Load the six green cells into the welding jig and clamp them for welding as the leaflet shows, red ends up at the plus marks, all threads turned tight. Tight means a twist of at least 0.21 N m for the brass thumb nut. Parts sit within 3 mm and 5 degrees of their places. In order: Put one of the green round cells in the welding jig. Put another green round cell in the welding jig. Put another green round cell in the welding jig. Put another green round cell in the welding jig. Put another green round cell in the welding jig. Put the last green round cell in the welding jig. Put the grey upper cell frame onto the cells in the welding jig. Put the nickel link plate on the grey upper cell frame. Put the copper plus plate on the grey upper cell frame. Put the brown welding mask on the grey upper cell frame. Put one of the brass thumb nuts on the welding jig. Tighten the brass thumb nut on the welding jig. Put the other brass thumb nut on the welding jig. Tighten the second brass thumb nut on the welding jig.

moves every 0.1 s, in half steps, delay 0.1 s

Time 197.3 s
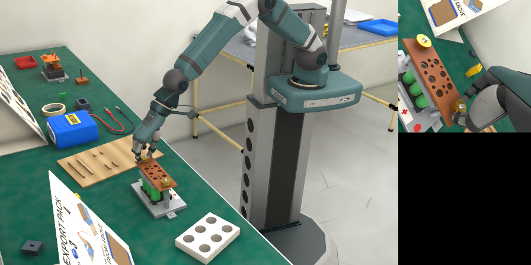C529 R463670519489599510431500427009t515530624i515565625m507543570e546569579

R499498503483532484500t505528489i505472489m500500497
R497498504482532487500t506526490i505475490m500500497
R497500504481532490500t507524492i504476492m500500497
R499500503481530490500t508523492i502477491
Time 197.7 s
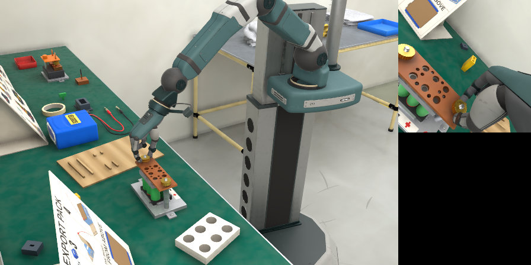C529 R463670519501600500417500444010t511530624i517565625m507543566e546569580

R499500503481530490500i500476491m500501498
R498500505485524492500t509523492i502477491
Ri502478492m500501499
hold
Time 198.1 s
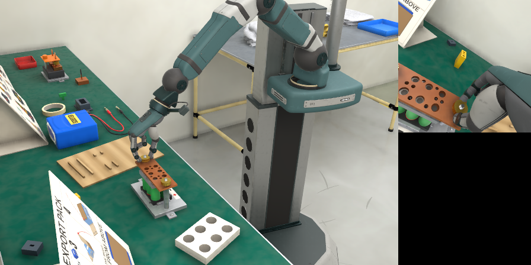C529 R463670519506599485407500463010t511530624i516565625m507544563e546568581

hold
hold
Rt511523492
R497498504
R498498505
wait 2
Rt505512497i500488497
Rt499500500i500499500
Rt500498500i500502500
R499500503t500496500i501504500
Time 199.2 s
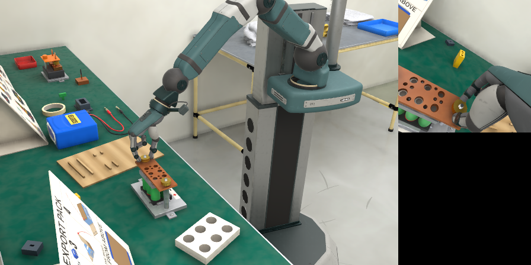C529 R463670519506599485407500463011t512529624i516566626m507545563e546568581

Rt502493500i500506500m500499503
Rt502494500i499506499m500500506
Rt502496500i499502499m500498507
Rt502499500i499499500m500500506
